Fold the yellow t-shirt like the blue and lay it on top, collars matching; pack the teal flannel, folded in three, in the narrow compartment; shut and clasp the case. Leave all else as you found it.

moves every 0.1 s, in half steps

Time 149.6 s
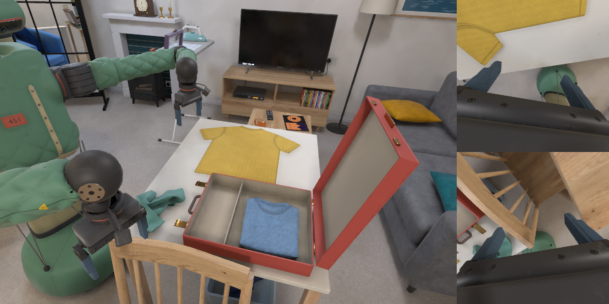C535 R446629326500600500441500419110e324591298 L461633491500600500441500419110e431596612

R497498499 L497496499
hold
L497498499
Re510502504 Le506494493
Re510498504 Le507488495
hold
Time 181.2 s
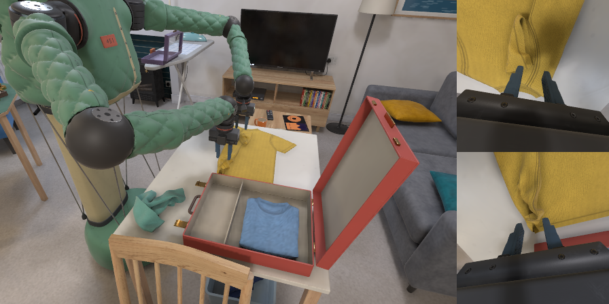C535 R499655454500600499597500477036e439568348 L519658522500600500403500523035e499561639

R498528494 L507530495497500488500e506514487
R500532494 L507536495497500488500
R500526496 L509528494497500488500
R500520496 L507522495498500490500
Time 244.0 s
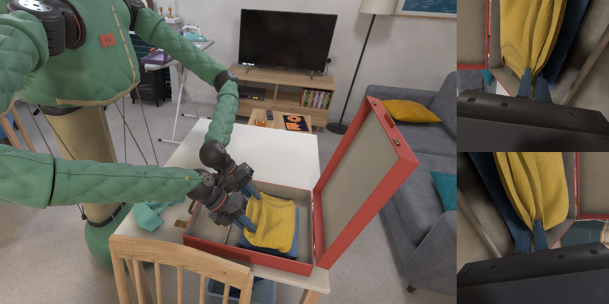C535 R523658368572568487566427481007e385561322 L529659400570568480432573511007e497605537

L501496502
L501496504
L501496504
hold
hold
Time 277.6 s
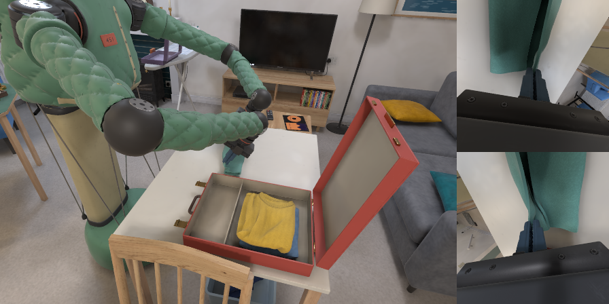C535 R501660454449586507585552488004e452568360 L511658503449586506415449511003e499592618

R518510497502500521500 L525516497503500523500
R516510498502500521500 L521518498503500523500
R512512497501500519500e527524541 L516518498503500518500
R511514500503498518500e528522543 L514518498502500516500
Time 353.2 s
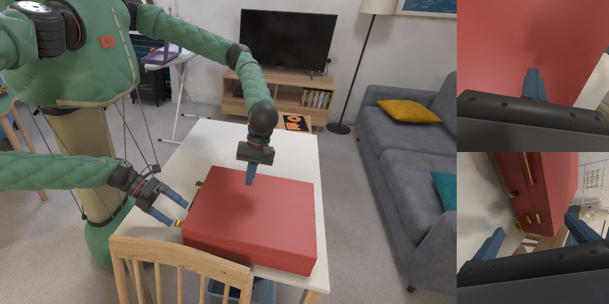C535 R467654375582551473548414484110e350552318 L520641397486596476401488508000e510576537

R502500495499502498500 L497524471
R506498498 L497520486500500500500
R508498499 L496518495
R513498499 L497514499
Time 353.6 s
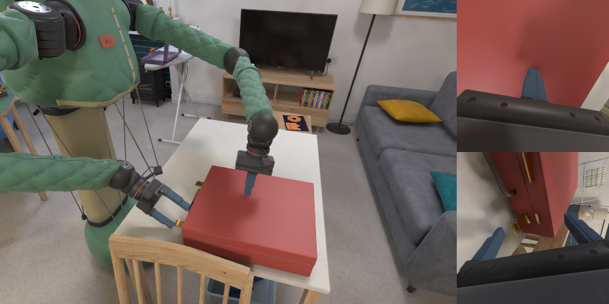C535 R469654374582550473548414484110e351553318 L519646394486596477401487508000e508579532

R516496498 L499512498
R518496497 L497510499
R518496497 L498508501
R512498497
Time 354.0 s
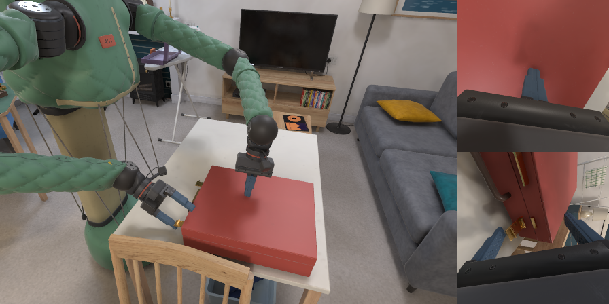C535 R473654373582550473548414484110e353553318 L519647393486596477401487508000e507580531

hold
hold
hold
R499490503
R499482503
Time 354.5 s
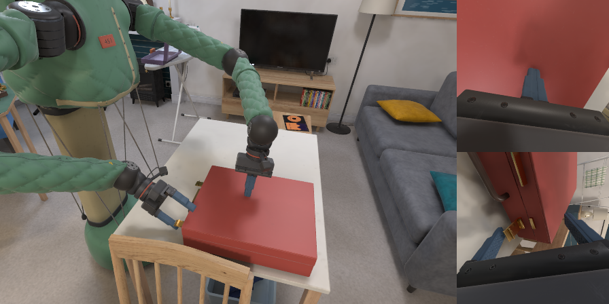C535 R473653373582550473548414484110e353553318 L519647393486596477401487508000e507580531

R499476503
R501476502
R500474500
R503474501 L498508501
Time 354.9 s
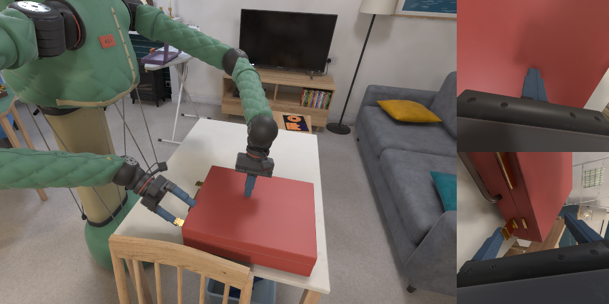C535 R473649373582550473548414484110e351552318 L519647393486596477401487508000e507580531

R504474500
R507476501
R508476499e506492500
R508478499
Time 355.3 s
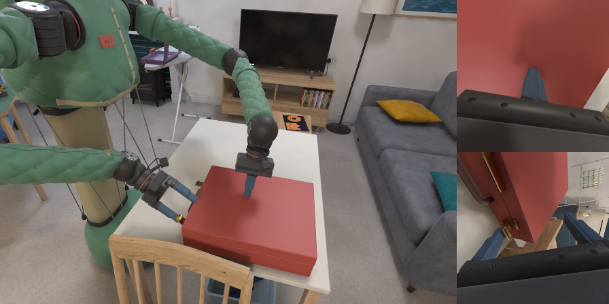C535 R475644373582550473548414484110e349550318 L519647393486596477401487508000e507580531

R513480499
R513484499
R513486499
R512490497
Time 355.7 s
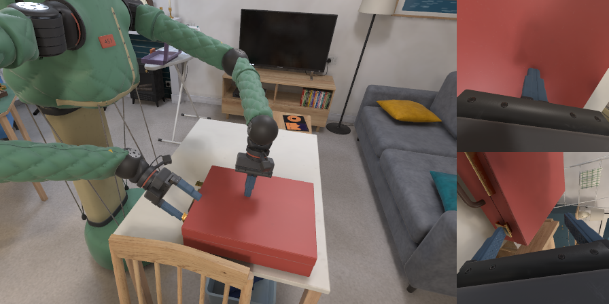C535 R478642372582550473548414484110e350550318 L519647393486596477401487508000e507580530

R510492498
R509494501
R509496501
R511496500499500498500
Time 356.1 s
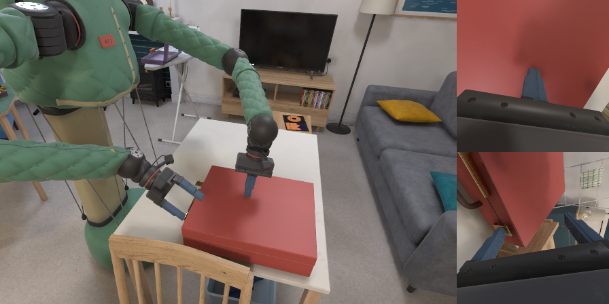C535 R479641372581551473549414484110e351549318 L519647393486596477401487508000e507580530

R513496499
R514494498
hold
hold
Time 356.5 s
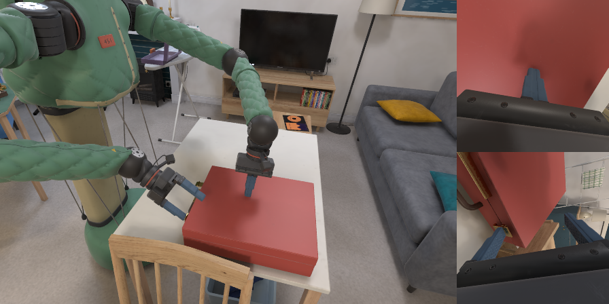C535 R480641372581552473550415484110e351549317 L520647393486596477401488508000e507580530

hold
hold
R500494500
R493494503
R479494506
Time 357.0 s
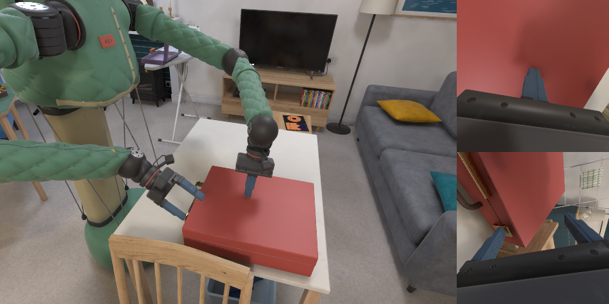C535 R479641372582551473548414484110e351549318 L520647393486596477401487508000e507580530

R466494512
R464498517
R469500519499498498500
R482502514
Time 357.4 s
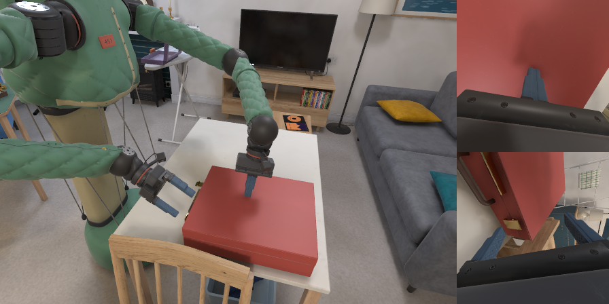C535 R472641375582550473548413485110e346550318 L520647393486596477401488508000e507580531

hold
hold
hold
R497504529
